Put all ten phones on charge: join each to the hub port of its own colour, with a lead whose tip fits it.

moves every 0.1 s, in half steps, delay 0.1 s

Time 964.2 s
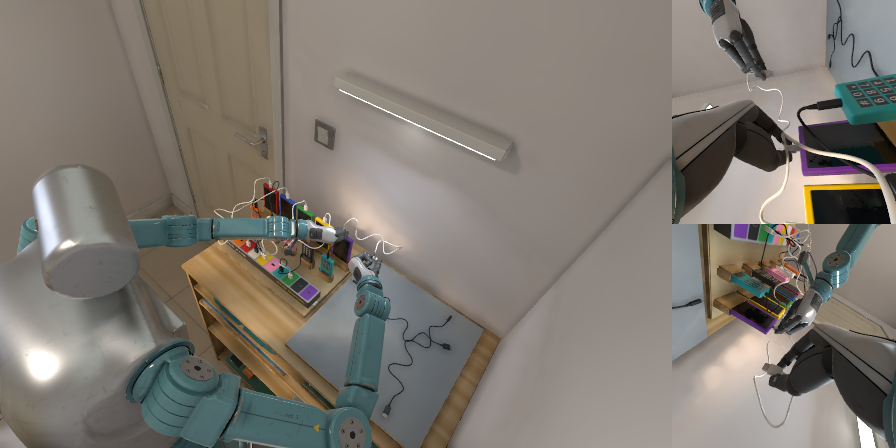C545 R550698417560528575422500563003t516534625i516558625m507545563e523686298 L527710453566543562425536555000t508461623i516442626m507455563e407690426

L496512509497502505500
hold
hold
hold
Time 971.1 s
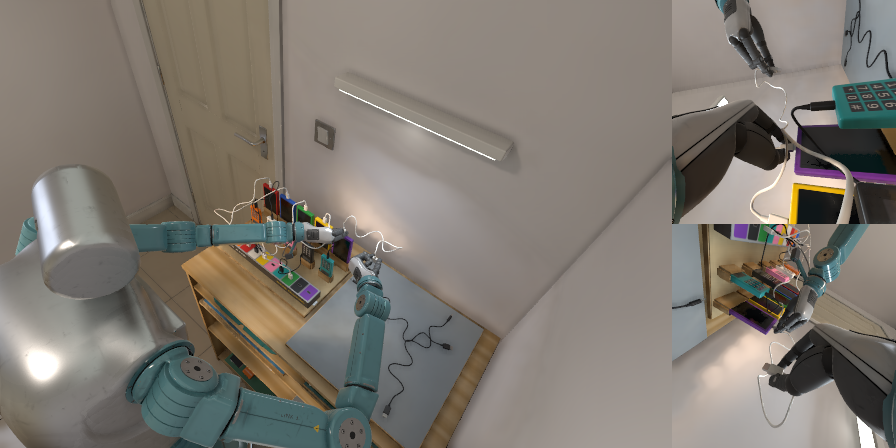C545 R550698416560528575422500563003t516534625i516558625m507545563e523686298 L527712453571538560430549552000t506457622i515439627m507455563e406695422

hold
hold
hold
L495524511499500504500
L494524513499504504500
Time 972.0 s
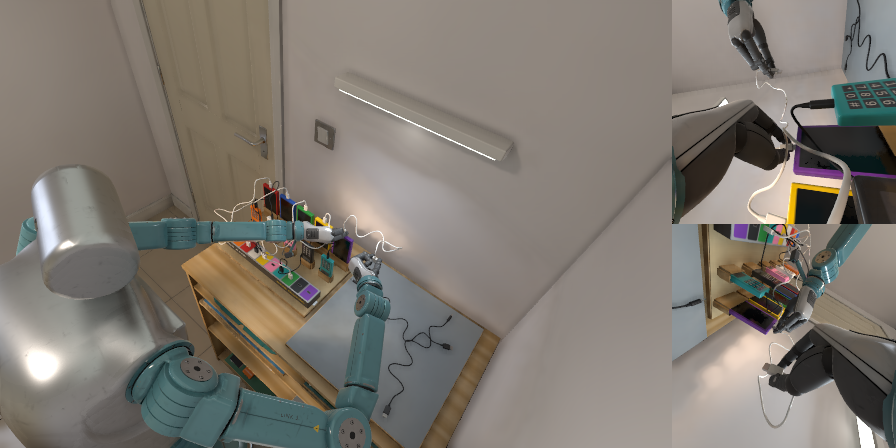C545 R550698416560528575422500563003t516534625i516558625m507545563e523686298 L527712453574538556433550555000t506457621i515439627m507455563e407692424

hold
hold
hold
hold
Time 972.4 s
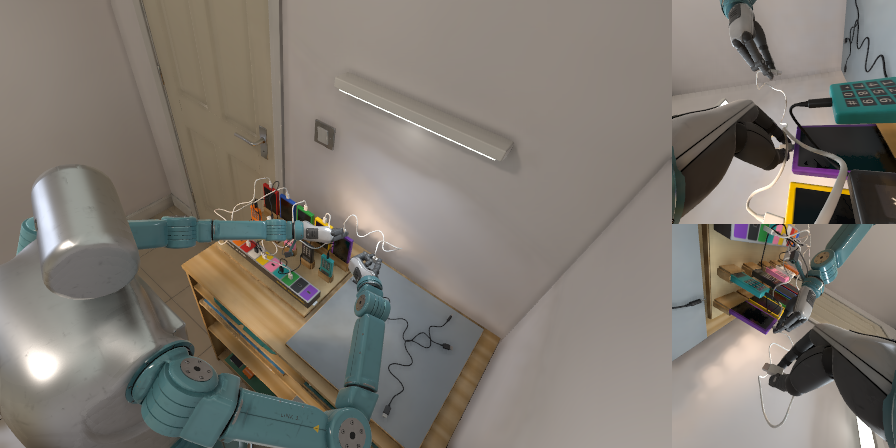C545 R550698416560528575422500563003t516534625i516558625m507545563e523686298 L527712453575537555434550556000t505456621i515439627m507455563e407691425

hold
L495522511503498509500
L494522508507498514500
L494522508509498516500
Rt502527489i505476489 L494522508509498516500
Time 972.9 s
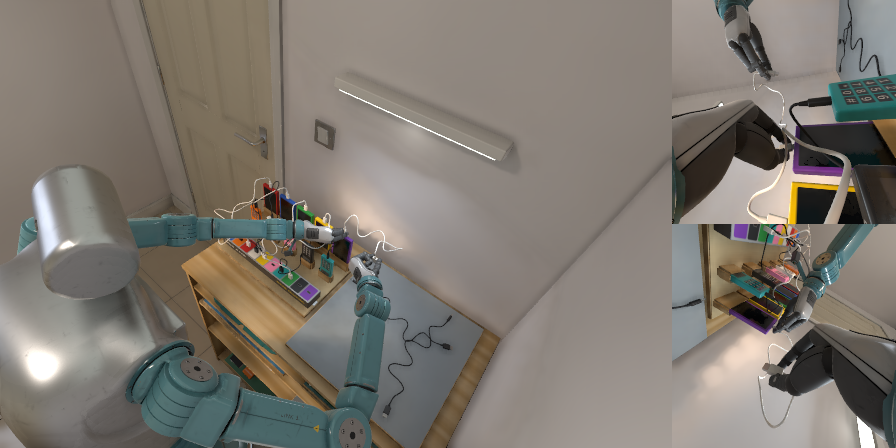C545 R550698416560528575422500563003t516534625i516558625m507545563e523686298 L527712453573539556431544558000t505456621i515439627m507455563e407690427

L494522508509498516500
L493522510507496514500
hold
L494522513500498507500
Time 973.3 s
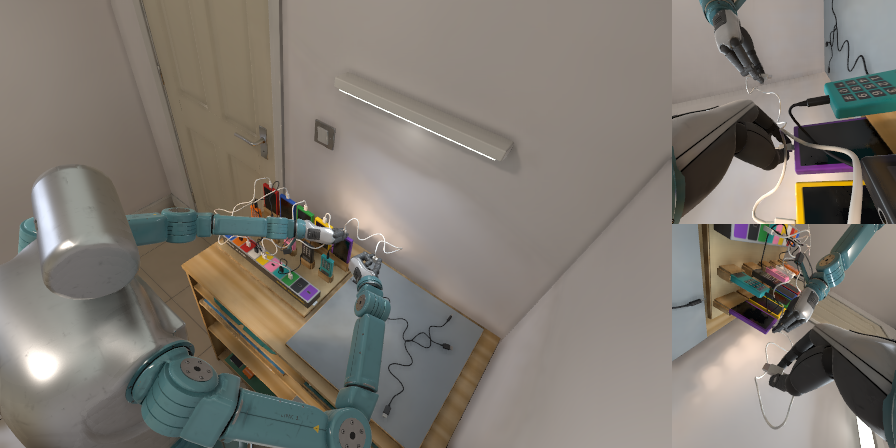C545 R550698416560528575422500563003t516534625i516558625m507545563e523686298 L527712453570540559429536560000t505456621i515439627m507455563e407688428

hold
hold
hold
L496512507t512483494i505529488
L499506502t511495499i503517494m500501504
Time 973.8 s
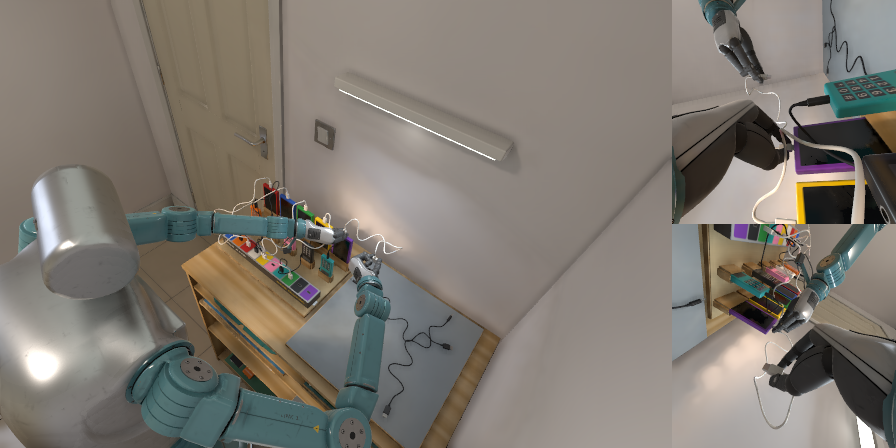C545 R550698416560528575422500563003t516534625i516558625m507545563e523686298 L527712453570541558429536560000t505456621i515439627m507455563e407687428

L499504502t510509502i500502498m500503507
L499504502502498504500t509513503i499497499m499501506
L501498503508498513500t509512502i499496499
L506486499514500522500t506510501m500500502
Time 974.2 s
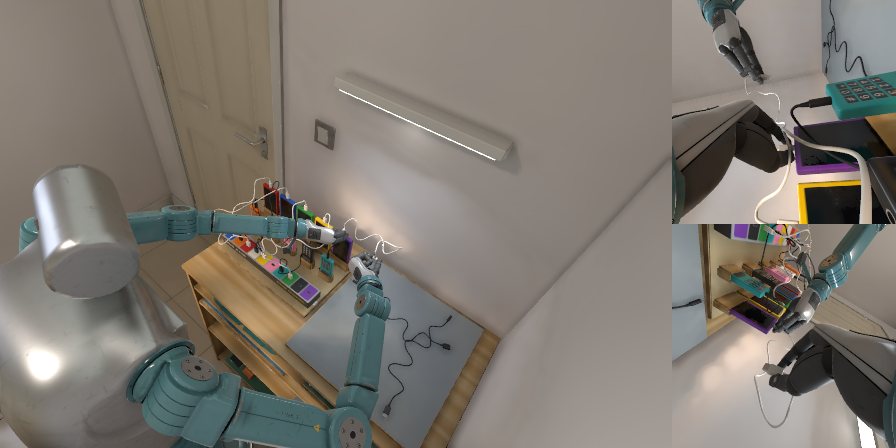C545 R550698417560528575422500562003t516534625i516558625m507545563e523686298 L527712453569542559427534560001t512464623i516439626m507457569e407686429

L506480499516500526500t505509501m500500502
L505480496519500525500t502503501m500500502
L505480496519500525500t499499500m500500502
L506480499516500526500t498497500m500500502
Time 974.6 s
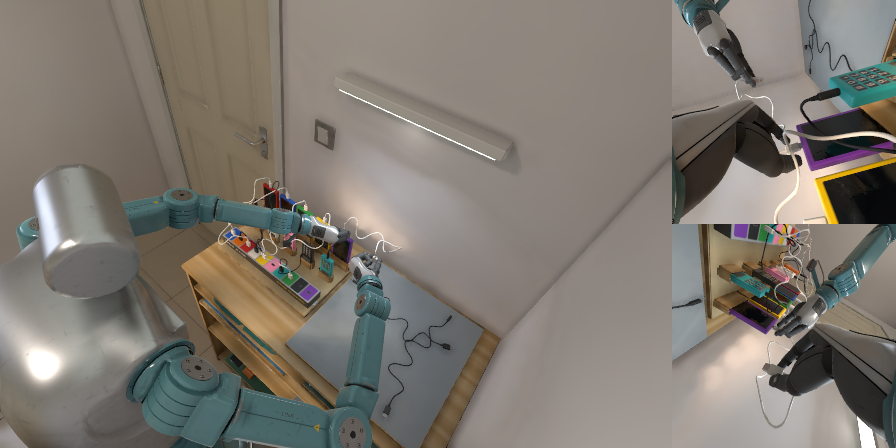C545 R550698417560528575422500563003t516534625i516558625m507545563e523686298 L528709453561545565423514562013t517474625i515436625m506457572e410673432

L502486501509500516500m500500502
L499496502503500507500t499498500i500501500
hold
hold
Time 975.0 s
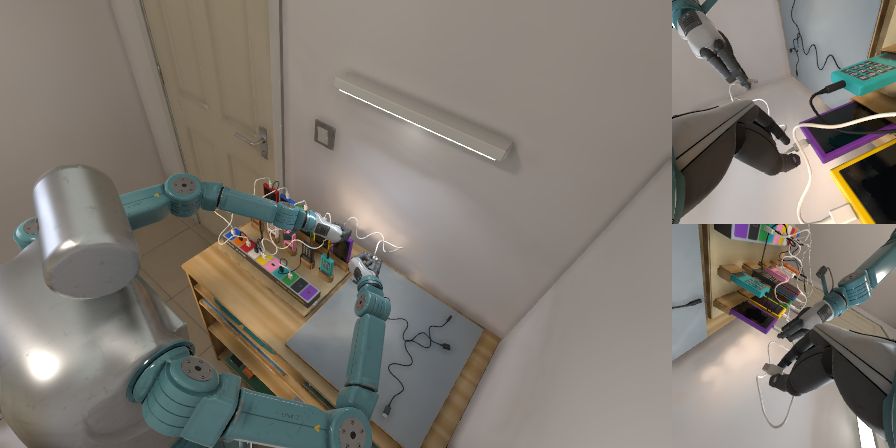C545 R550698417560528575422500563003t516534625i516558625m507545563e523686298 L528706453556547569422500563009t516471625i515436626m506457574e415661431

hold
hold
hold
L499500497496500495500t499497500i500503500
L499502497494500491500t499495500i500505500
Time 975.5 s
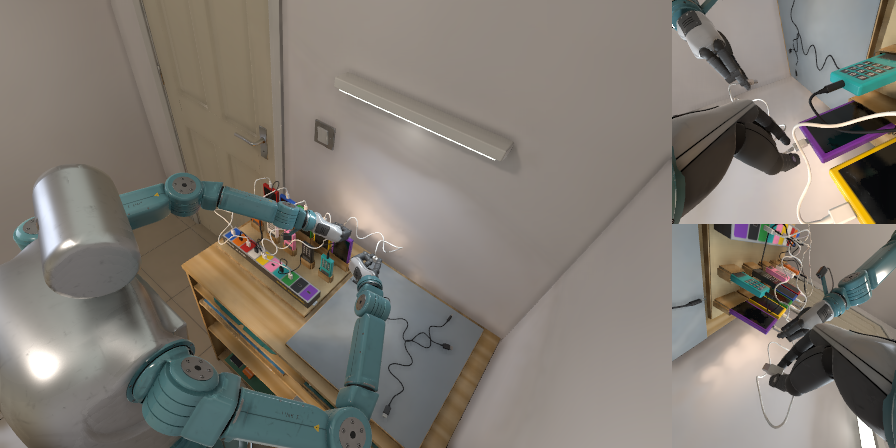C545 R550698417560528575422500563003t516534625i516558625m507545563e523686298 L528706453556547568422500563009t516470625i515436626m506457574e415661431

L498502499496500492500t500495500i501506500
Lt500495500i501505500
L500504500498500499500t501489497i502511497m500500499
L500506500498500499500t503476491i504523490m500500497
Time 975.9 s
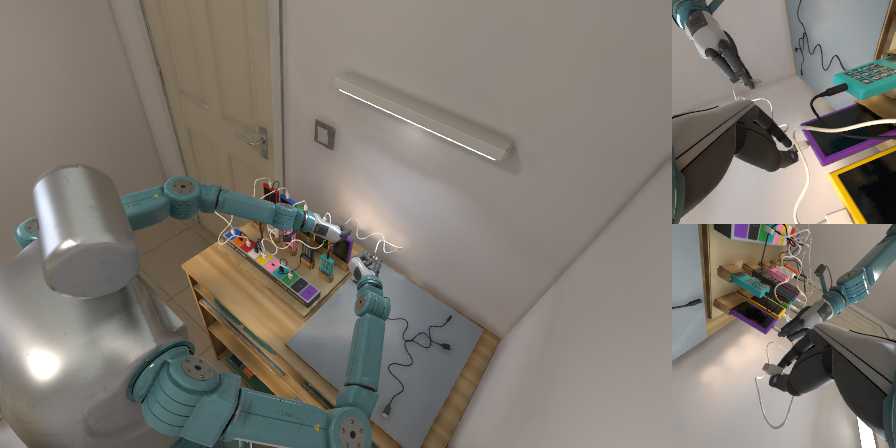C545 R550698417560528575422500563003t516534625i516558625m507545563e523686298 L528706452558546567423506563000t515465625i516442626m506457574e413665432

L497510501498500496500t503474488i504525487
L495514504496500495500t503484494i503516493m500500497
L497514505t503488496i502513495m500500497
Lm500500497
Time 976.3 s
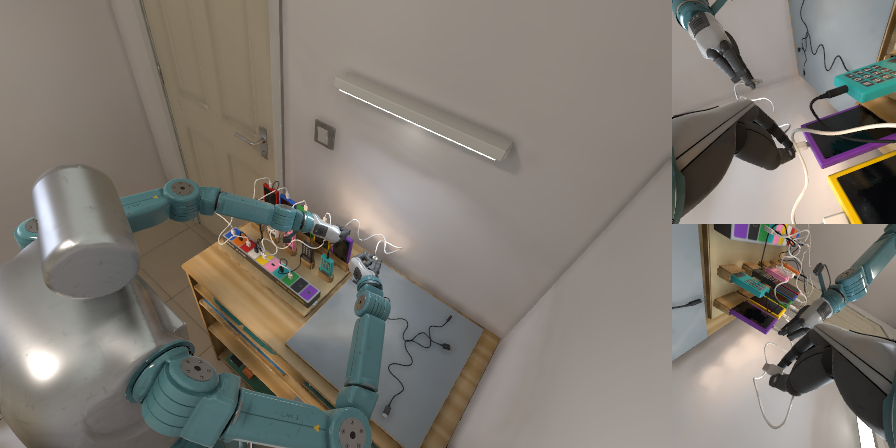C545 R550698417560528575422500563003t516534625i516558625m507545563e523686298 L528706452560546566423509563000t514459623i517446625m506457571e412667432

L499514504499498502500t503489496i502513495m500500497
Lt503491497i502511496m500500497
Lt503493498i502510497m500500497
Lt503494498i501509497m500500497
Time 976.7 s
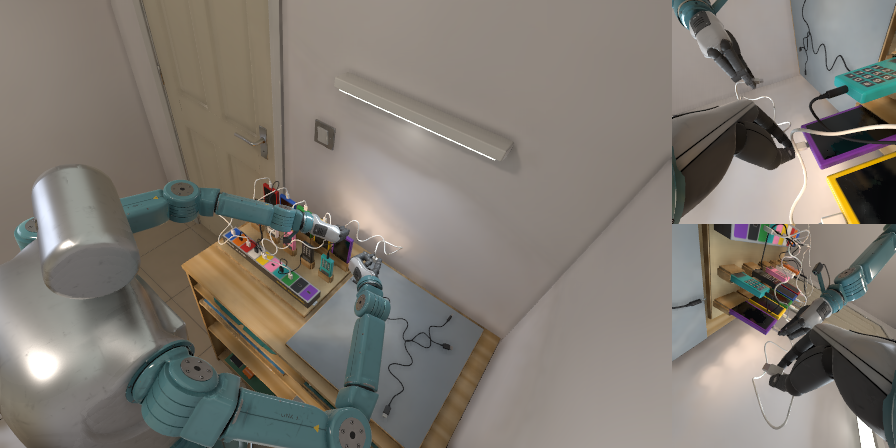C545 R550698417560528575422500563003t516534625i516558625m507545563e523686298 L528706452560546566423510563000t513459623i517445625m506457567e412668432

Lt503495498i501508497m500500497
Lt503496499i501506498m500499498
Rt503528488 Lt503497500i501505499m500499500
Lt503496499i501506498
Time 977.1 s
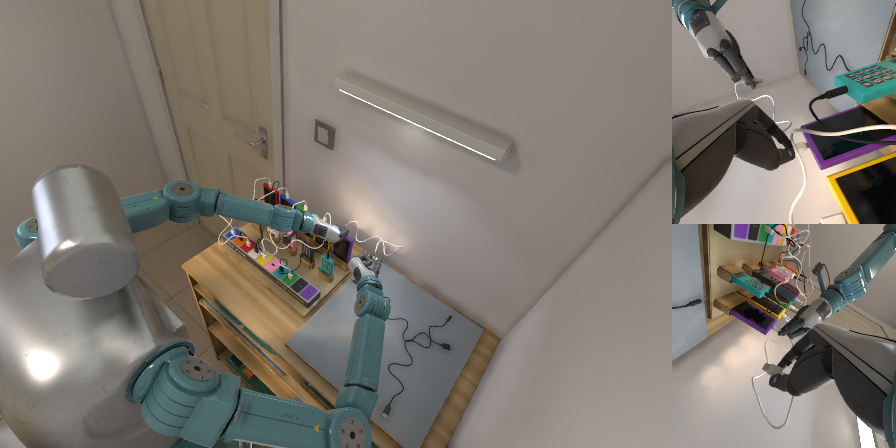C545 R550698417560528575422500563003t516534625i516558625m507545563e523686298 L528706452560546566423510563000t513460623i516445625m507456564e412668432

L497514505499500502500
L496516509497500501500t503497499i501505498m500500501
L498518511497500498500t503498500i501504499m500500502
L498522511497498498500i501505499m500501503
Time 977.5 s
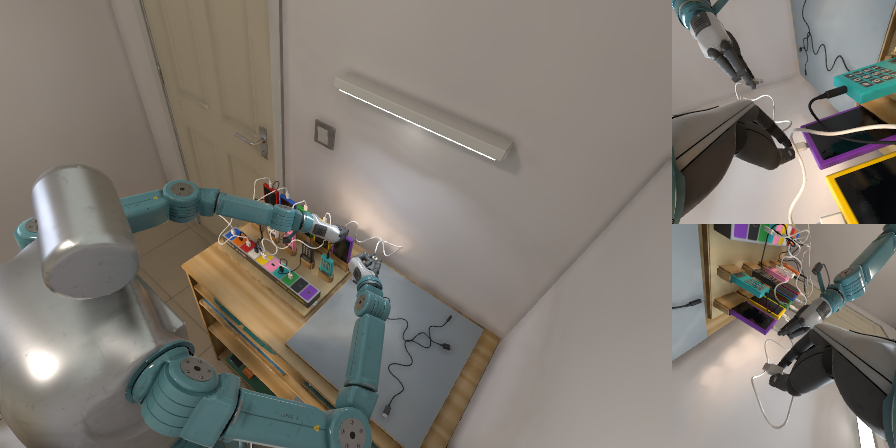C545 R550698417560528575422500563002t516534624i516559625m507545563e523686298 L528707452560546565423511563000t513460623i516444625m507456565e411668433

L496522509496498499500t503497499i501507498m500500502
Lt503499500i501507498
Li501506498
Lt503501501i501505499m500500501
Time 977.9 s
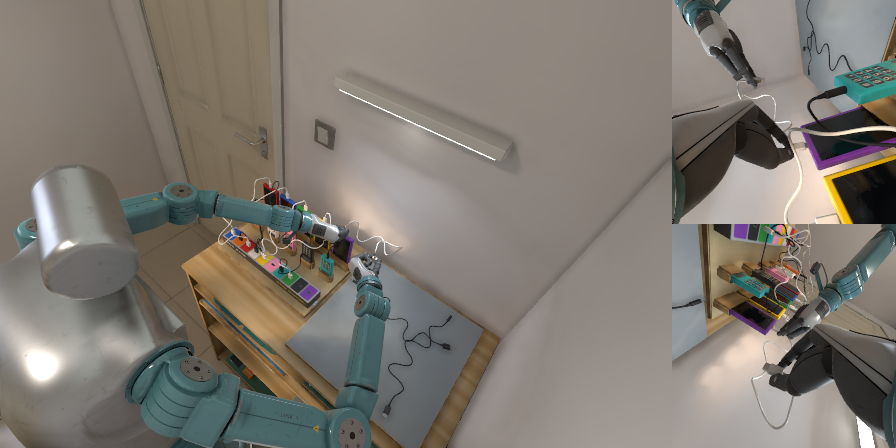C545 R550698416560528575422500563002t516534624i516559625m507545563e523686298 L528707452562546564424514563000t512458623i516443626m507456567e411671433

Lm500501502
L497520508499498502500t504502501i501504499m500501503
L496520509497498498500
L495520511495498497500m500500502
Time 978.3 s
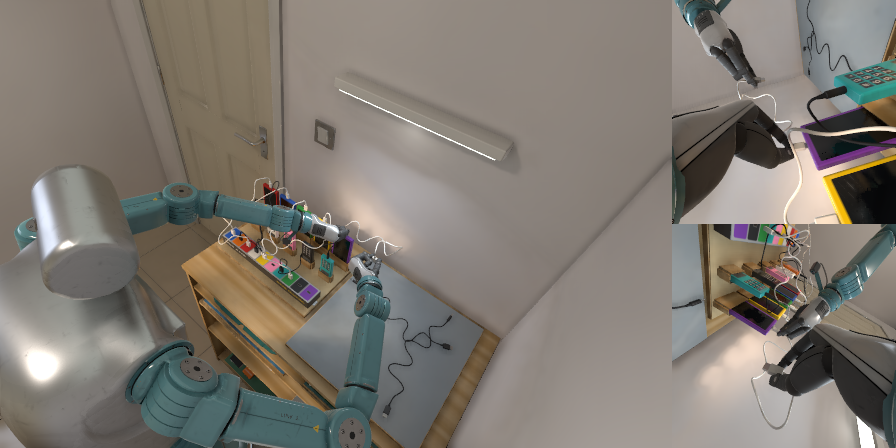C545 R550698416560528575422500563002t516534624i516559625m507545563e523686298 L528707452562545564424515563000t512459623i516442626m507457570e410672433

L494520513493498496500
L494518513495498497500t501500500m500500501
Lm500500501
Lt499502500i501508498m500500502
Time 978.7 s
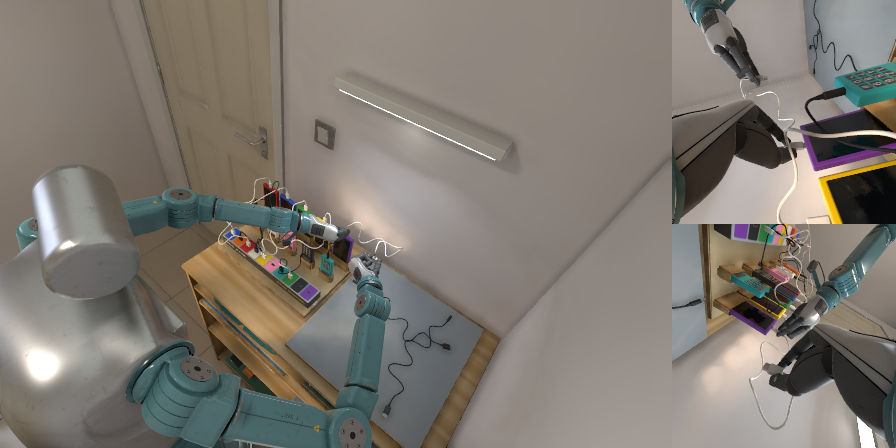C545 R550698416560528575422500563002t516534624i516559625m507545563e523686298 L527708453564545563425520562000t515461624i515437627m507457571e409675433

Lt500502500i502509497m500500502
Li502511497m500500502
Li502512497
Li502513497
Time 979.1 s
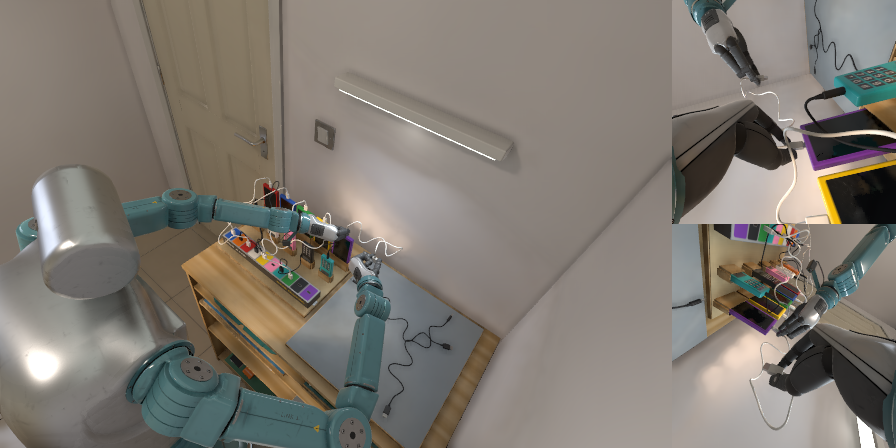C545 R550698416560528575422500563002t516534624i516559625m507545563e523686298 L527708453564545563425521562000t515462624i515437627m507457573e409675433

Li503514496
Li503515496
Li503516495
hold
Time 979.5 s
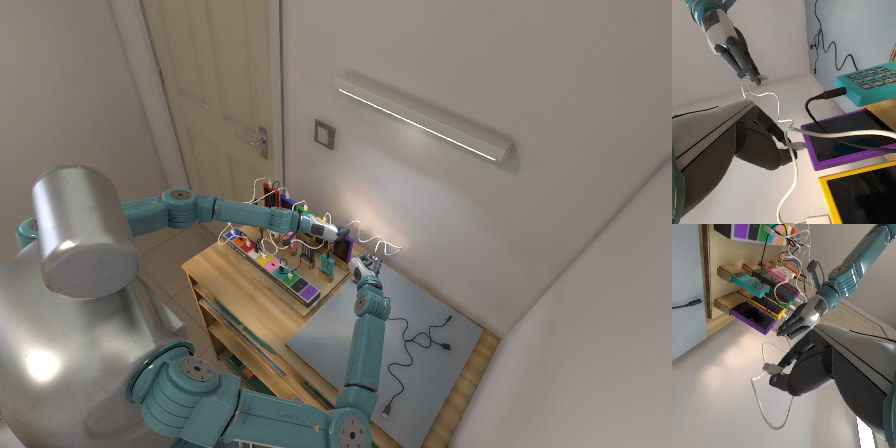C545 R550698416560528575422500563002t516534624i516559625m507545563e523686298 L527707453564544563425521562000t515462624i515440626m507457574e409675433

L495520511i503515495
Li503515495
L494520513499500504500i503516495
L493520514
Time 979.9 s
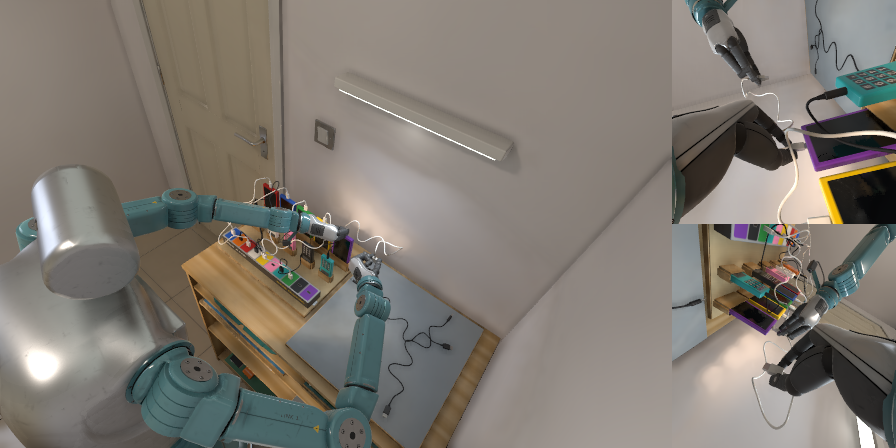C545 R550698416560528575422500563002t516534624i516559625m507545563e523686298 L527707453564544562425521563000t515463624i516441626m507457574e409675433

L492520516499502504500i503516494
L493520514t499498500
L493520514501502503500
hold
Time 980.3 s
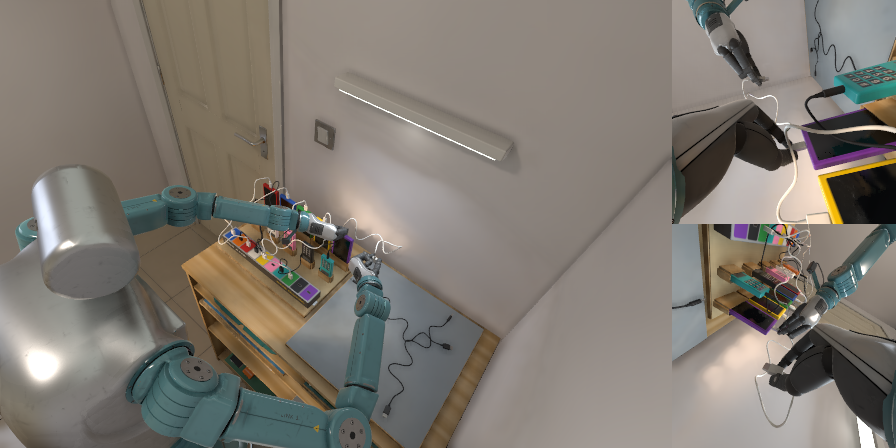C545 R550698416560528575422500563002t516534624i516559625m507545563e523686298 L527707453566545561426521564000t515464625i516444626m507457574e409674433

L493520514499498504500
Lt500498500
Lt500498500
Li502515495
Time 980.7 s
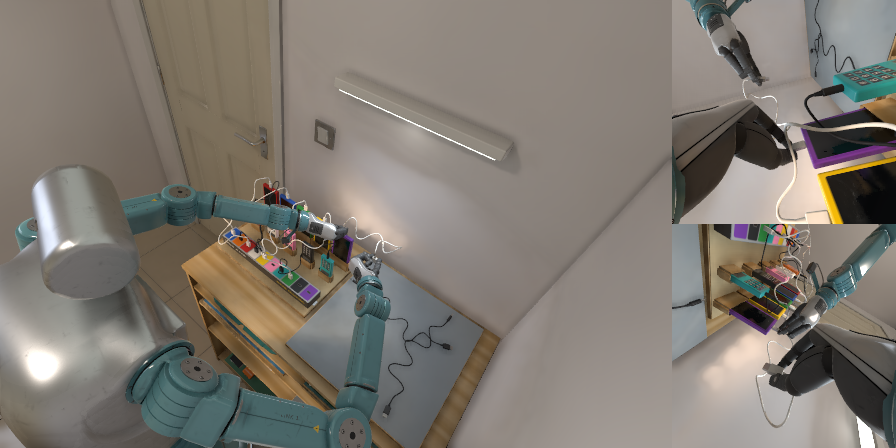C545 R550698416560528575422500563002t516534624i516559625m507545563e523686298 L527707453566545560427521565000t515463625i516443626m507457574e409673434

Lt501497499i503515495
Li503516495
Li503516494
Li503517494
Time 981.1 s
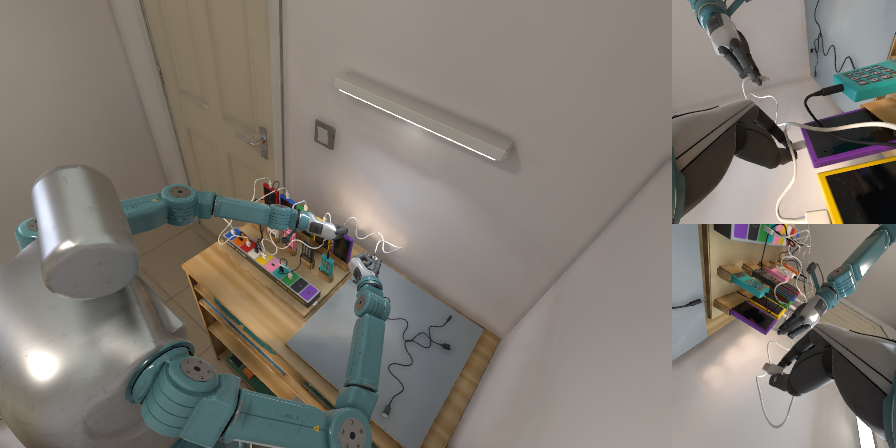C545 R550698416560528575422500563002t516534624i516559625m507545563e523686298 L527707454566545560427521565000t515462625i516443626m507457574e409673434

hold
L501502503500500500500
Li503517493
hold
Lt501496498i502512494
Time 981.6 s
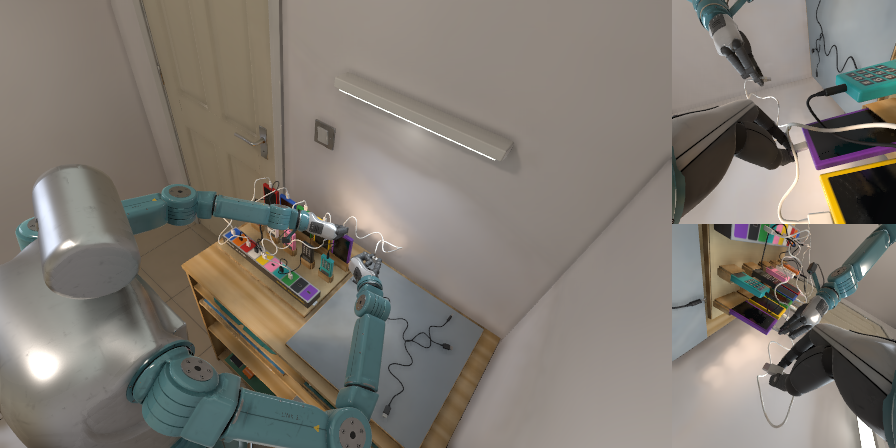C545 R550698417560528575422500562002t516534624i516559625m507545563e523686298 L527707453567544560427522565000t514464625i516447625m507457574e408673434

hold
Li502510495
Lt502494498i502509496
Lt502494499i502508497
L502508501502500504500i501508497
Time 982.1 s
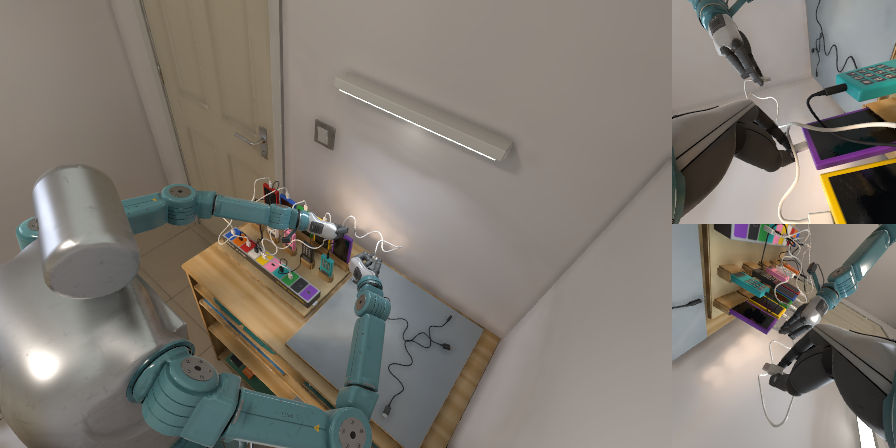C545 R550698417560528575422500563002t516534624i516559625m507545563e523686298 L527707453567544560427521565000t514464624i517448624m507457574e409673434

L504508501503500507500t502494499i501508497
L504508501504500508500i501507498
L502510501t502494499i501507498
L501514503502498504500i501507498
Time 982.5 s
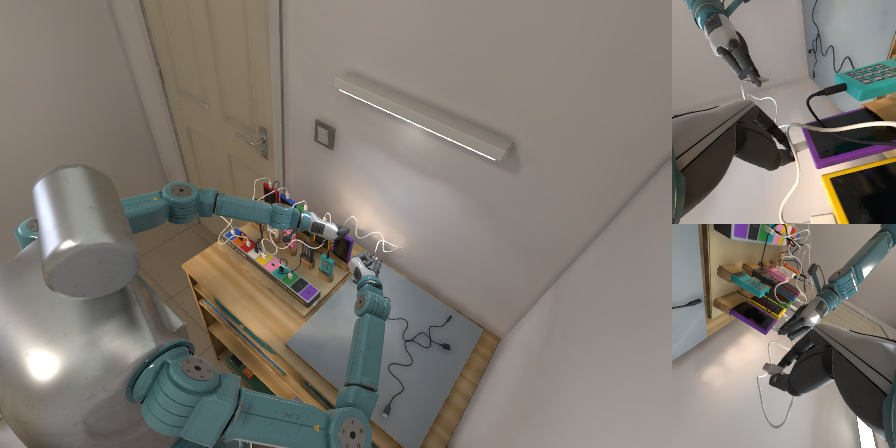C545 R550698417560528575422500563002t516534624i516559625m507545563e523686298 L528707453566545561427518566000t514463624i517447625m507457574e410670433

L499518502i501506498
L498520503
L498522506t503494499i501506498
hold
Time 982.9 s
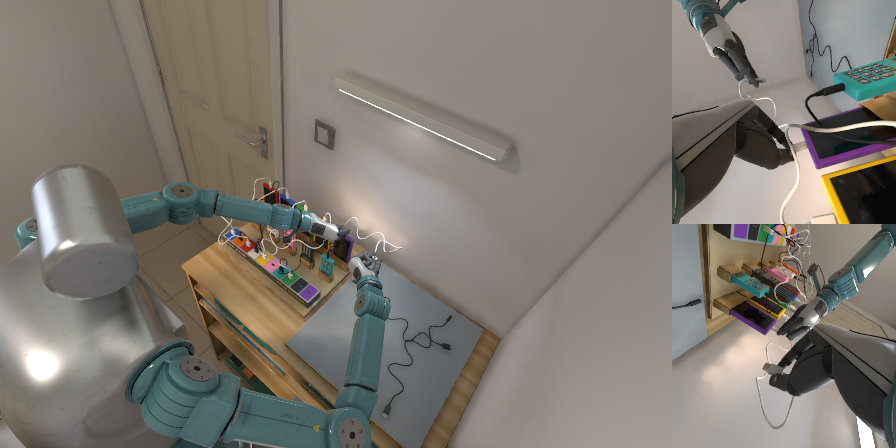C545 R550698416560528575422500563002t516534624i516559625m507545563e523686298 L528707453565545561427516566000t513462624i516445625m507457574e411670433

Lt505496498
hold
hold
Lt506497499
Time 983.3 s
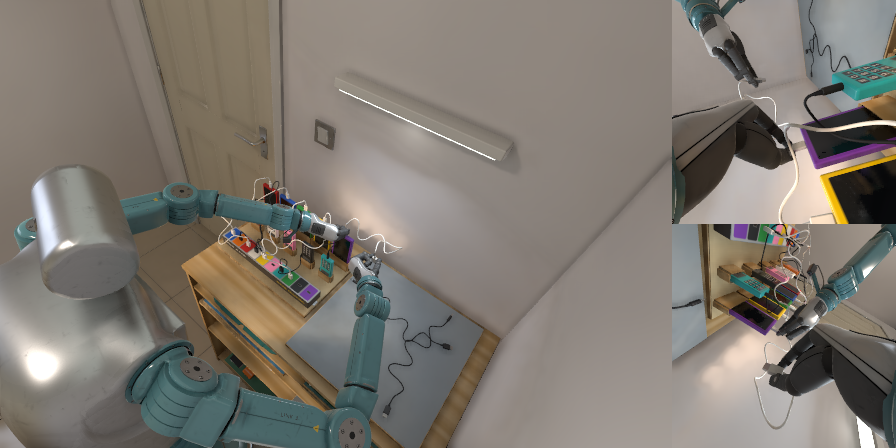C545 R550698416560528575422500563002t516534624i516559625m507545563e523686298 L528707453565545561427517566000t513461623i516444626m507457574e411671432

hold
Lt506497500
Lt506497500
Lt507501500i501503497
L498516506t507508500i500496497
R502500501 L498510503t507510500i500495497
R502496501499500502500 L496500499t503509499i500496498
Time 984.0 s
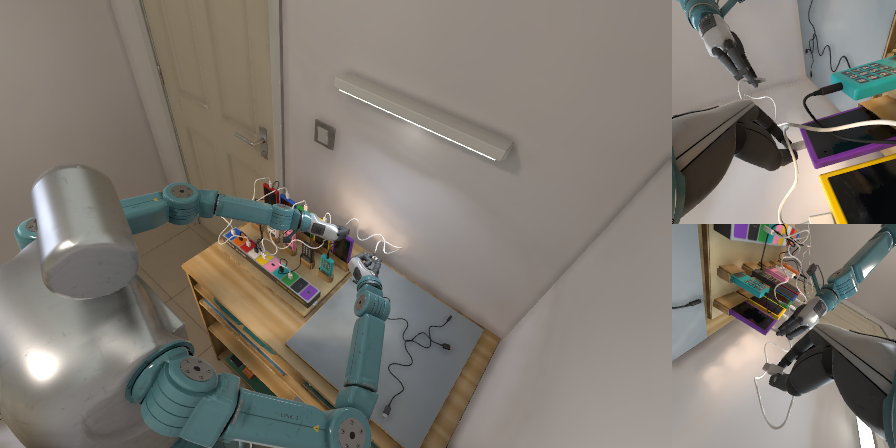C545 R550698417560528575422500563002t516534624i516559625m507545563e523686298 L528708453565545561426516566001t518465624i516441624m507457574e411671433

R498486499496500502500 L493480493t498505500i500496500
R496474495494500505500 L488468485501500503500t495501501i499496501
R496462495490500508500 L484458477501500506500i499497502
R495452494486500510500 L480444472502498511500t497499500
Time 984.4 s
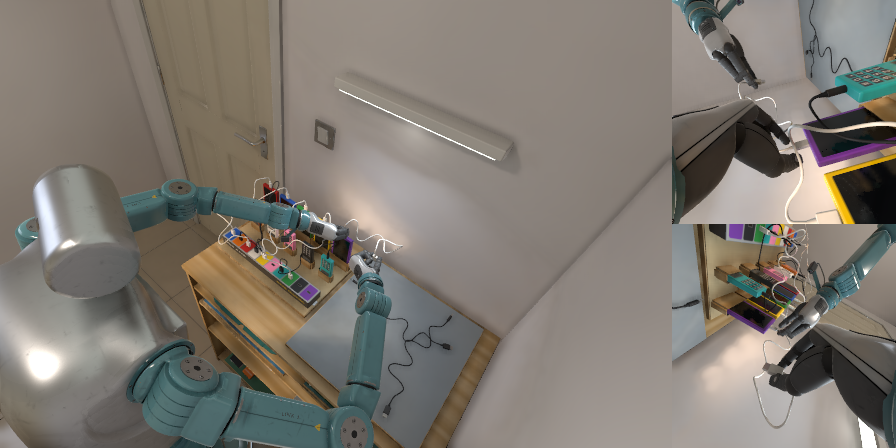C545 R550695416560531574422500563002t516534624i516559625m507545563e524684297 L526705452564546562426515565012t518473624i516436623m507457574e409668435

R489446495484500513500 L474438470503496517500i500500502
R478454497482500516500 L466438472503496521500i500500501
R466470501479502517500 L452452477501496520500
R452492506475502519500 L436472481502496516500
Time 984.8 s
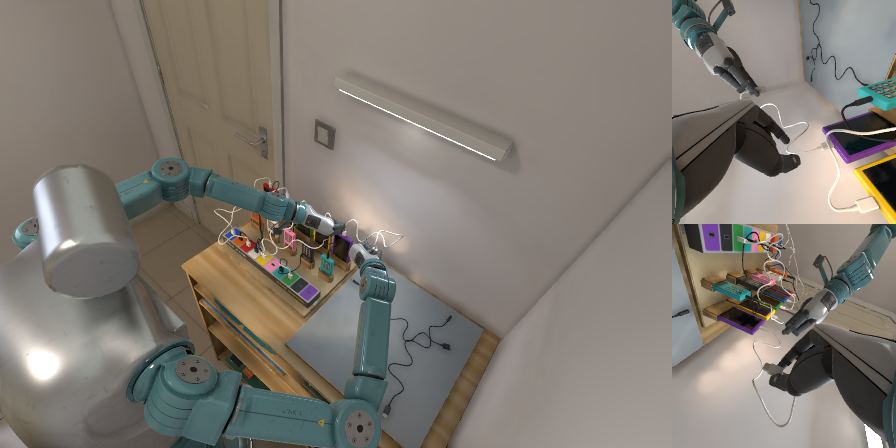C545 R546685415555547569422500563002t516534624i516559625m507545563e527676301 L519691445556552564423504564011t516472624i515434626m507457574e404648440

R438510513474500521500 L419492484500498510500
R426526517473500523500 L406508485
R419536520473500523500 L399520485
R417538519472500524500 L396526485
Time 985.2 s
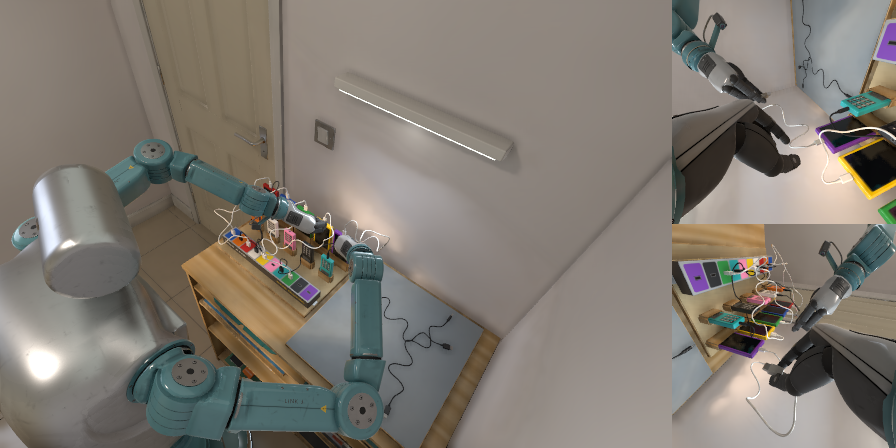C545 R532689417547567557422500563002t516534624i516559625m507545563e527675310 L501691442552555565422499563011t516472624i515434626m507457574e389648449

R418540517473500523500 L399526485e419522527
R422544515477500520500 L406530485501500498500e421524521
R427552508483500515500 L415534486504500498500
R435560497 L431538487505500496500
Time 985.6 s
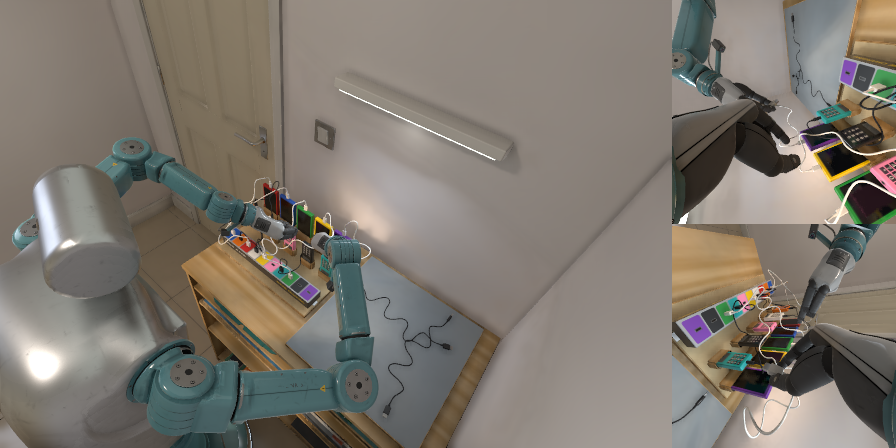C545 R516697420536582545423500563002t516534624i516559625m507545563e525676317 L483695439553554565422500563011t516472624i515434626m507457574e375652453

R444570483504500498500 L450546488509500494500
R454580471515500488500 L471552490511500491500
R463584465524498482500 L482556490515500488500
R474582468528498480500 L490558490516500487500
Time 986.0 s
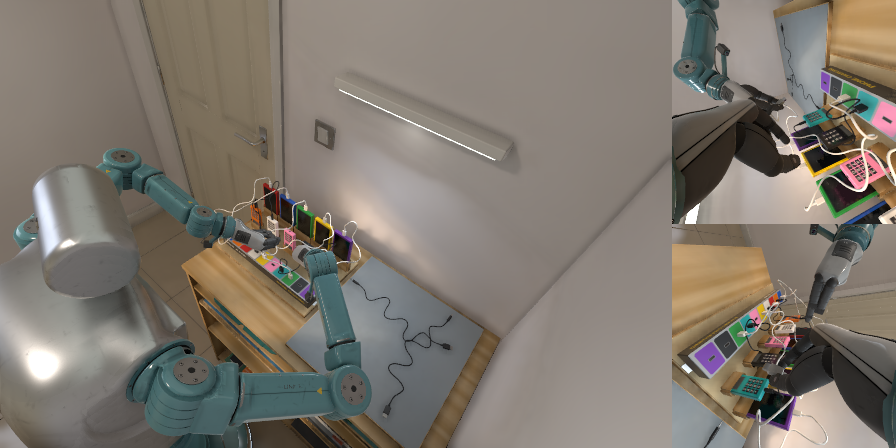C545 R504711417537581545423500564002t516534624i516559625m507545563e523684314 L471704436555548568422500563011t515472624i515434626m507457574e365663453

R483576479528498483500 L492560490516500487500
R494570491529496486500 L494560491516500487500e493566481
R504562501528494487500 L494556491516500487500
R510548507524496490500 L493548493514500490500
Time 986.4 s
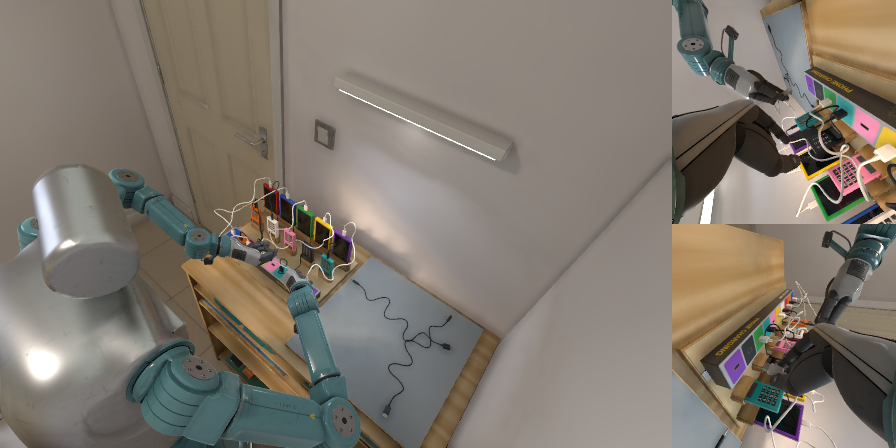C545 R500727413546565561422497562002t516534624i516559625m507545563e518695301 L469717435559534573422500563011t515472624i515434626m507457574e363678450

R510536510518496491500 L495538494510500492500
R507524507512498493500 L496526495507500493500
R507514504507498497500 L499516497505500496500
R503506502
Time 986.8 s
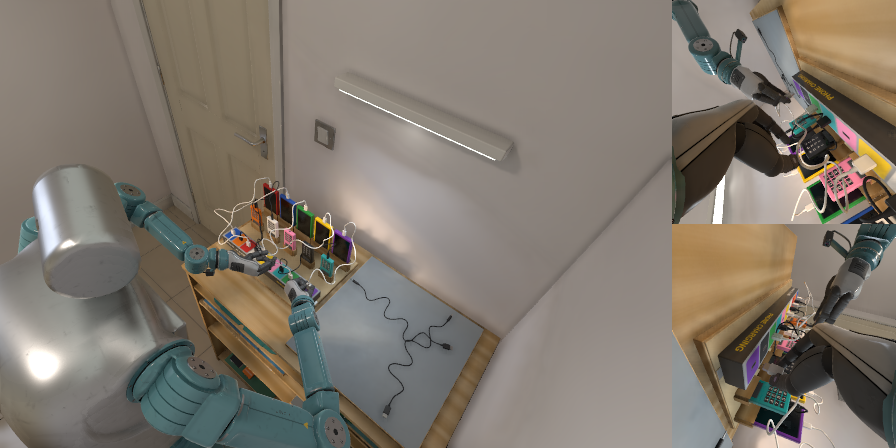C545 R502735415548552571419494559002t516534624i516559625m507545563e514701298 L468725433561524576422500563011t515472624i515434626m507457574e361687446

R502502501501500498500
hold
hold
hold
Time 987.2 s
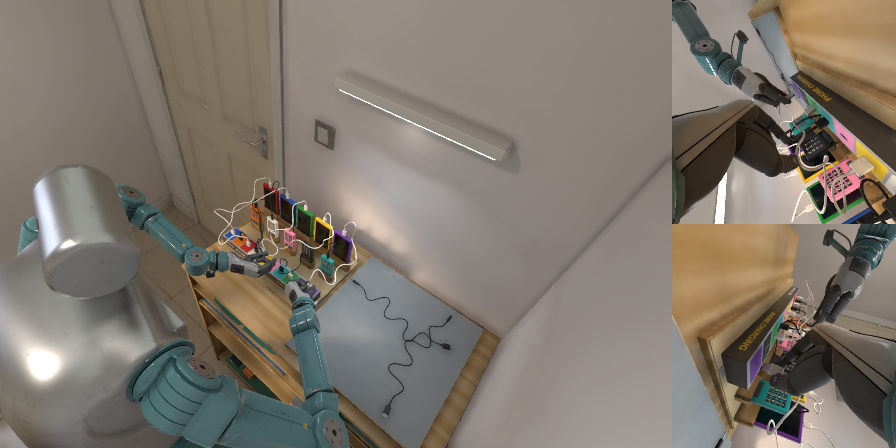C545 R503736415548551572419493558002t516534624i516559625m507545563e513701298 L468725433561523576422499563011t515472624i515434626m507457574e361688446

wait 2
R498508499496502495500
R498516499493504488500
R500518500
R501514498500500500500
